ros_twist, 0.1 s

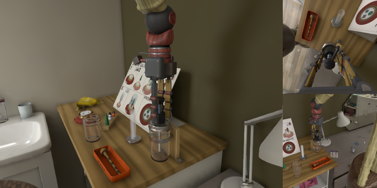R 495 233 159, -1 0 -100, 86 51 -1, 45. Camera 213 -225 382, 42 87 -28, 90 -44 -3

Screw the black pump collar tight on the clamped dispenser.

twist: {linear: {x: 0.000, y: 0.000, z: 0.000}, angular: {x: 0.03, y: 0.02, z: 1.93}}
gripper: {position: 0.045}
